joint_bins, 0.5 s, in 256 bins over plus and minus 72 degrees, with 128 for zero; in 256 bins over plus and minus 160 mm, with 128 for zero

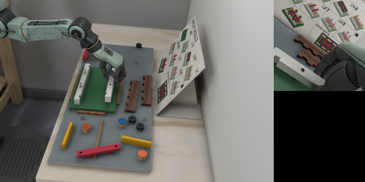R joints 14 8 95 6 -67 -11, 624 -100 94, -1 -1 -100, 100 -8 -1, 18, tips 19 37 149, 30 74 150, 8 75 149, -14 52 67. Torso joints 825. Base. Camera 681 -1146 892, 4 77 -64, 100 0 7

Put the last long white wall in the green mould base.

128 128 120 129 136 127 6 127 126 129 129 130 129 129 129 128 128 128 128 128 128 128 128
